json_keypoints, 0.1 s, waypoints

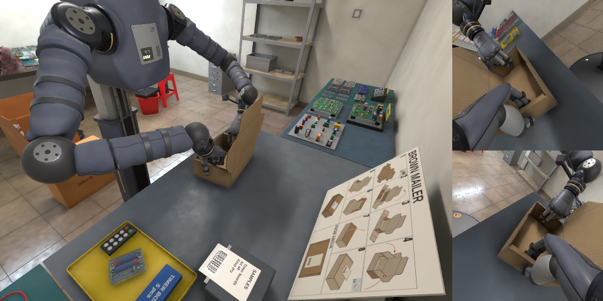R 391 -119 50, 0 -6 -100, 10 99 -6, 3, tips 15 35 124, 23 53 123, 5 53 122, -10 43 56, -22 42 51. L 418 98 37, 4 7 -100, 10 99 7, 3, tips 15 -35 122, 23 -53 122, 6 -54 120, -10 -43 52, -22 -42 50. Base. Camera 630 -656 557, -26 77 -58, 94 35 5
{"right": {"points": [391.1, -111.9, 169.5, 390.2, -130.4, 50.4, 392.6, -107.4, 49.1], "thumb": [15.0, 35.1, 124.3], "index": [22.6, 53.3, 123.5], "middle": [4.7, 53.4, 122.2], "ring": [-9.8, 42.9, 55.7], "little": [-22.3, 41.7, 50.6]}, "left": {"points": [413.2, 89.7, 157.0, 419.3, 109.6, 38.2, 416.9, 86.3, 36.5], "thumb": [15.2, -34.9, 122.5], "index": [22.5, -53.2, 121.6], "middle": [5.7, -53.5, 119.9], "ring": [-9.7, -42.6, 52.4], "little": [-21.9, -41.7, 50.2]}, "base": [0.0, 0.0, 0.000]}

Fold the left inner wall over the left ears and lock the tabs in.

{"right": {"points": [393.9, -112.7, 167.6, 392.3, -129.6, 48.4, 394.4, -109.7, 47.3], "thumb": [20.1, 68.1, 109.3], "index": [18.7, 32.8, 112.1], "middle": [4.5, 37.8, 112.4], "ring": [-9.9, 43.0, 55.6], "little": [-22.0, 41.8, 50.5]}, "left": {"points": [417.6, 89.2, 152.0, 419.1, 108.2, 33.1, 417.1, 87.7, 31.6], "thumb": [17.3, -49.9, 117.5], "index": [22.8, -54.5, 122.1], "middle": [6.1, -56.7, 122.1], "ring": [-10.7, -43.6, 55.3], "little": [-21.0, -41.8, 51.4]}}
